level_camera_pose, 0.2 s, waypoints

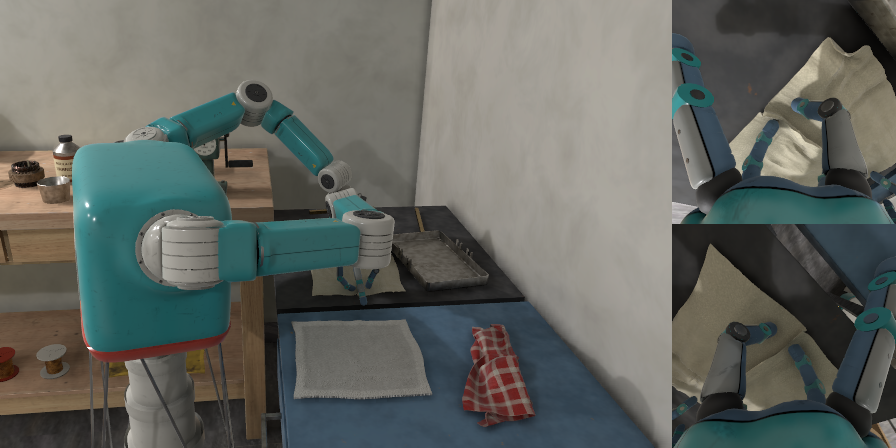R 76 682 1240, 22 98 2, -97 22 -8, 23, tips 0 -20 123, 96 0 108, 0 16 123, -96 0 108. L 58 682 1450, 23 97 2, 97 -23 8, 24, tips 0 20 123, 96 0 109, 0 -18 123, -93 0 111. Base. Camera 698, 1 39 92, 100 -3 0
R519671560522598502403522492023t500500500i500500500m500500500r500500500 L515670612523597502597477508024t500500500i500500500m500500500r500500500 B500500500

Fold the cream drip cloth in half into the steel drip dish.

R519672560511599501401512492024t500501500m500502500 L515671613512599501599487508025m500499500r497500496
